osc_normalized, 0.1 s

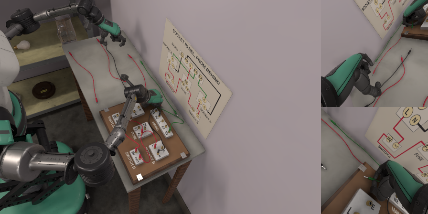R 648 -119 27, 0 3 -100, 99 17 1, 0, tips 17 36 106, 19 53 107, 6 43 65, -10 40 58, -21 40 52. L 603 204 140, 0 0 -100, -90 43 0, 37, tips 15 -11 112, 15 -82 114, 7 -43 74, -10 -40 66, -21 -39 60. Base. Camera 312 -644 900, 35 46 -82, 87 -48 10

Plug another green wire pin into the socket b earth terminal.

[0.001, 0.000, 0.008, 0.000, 0.000, 0.000, 1.00, 0.000, 0.000, 0.000, 0.000, 0.000, 0.000, 0.000, 0.000, 0.000, 0.000, 0.000, 0.000, 0.000, 0.000, 0.000, -0.005, -0.019, 0.002, -0.007, -0.012, 0.007, 0.26, 0.005, -0.014, -0.021, 0.003, 0.009, -0.016, 0.000, 0.000, 0.000, 0.000, 0.000, 0.000, 0.000, 0.000, 0.000, 0.000, 0.000, 0.000]
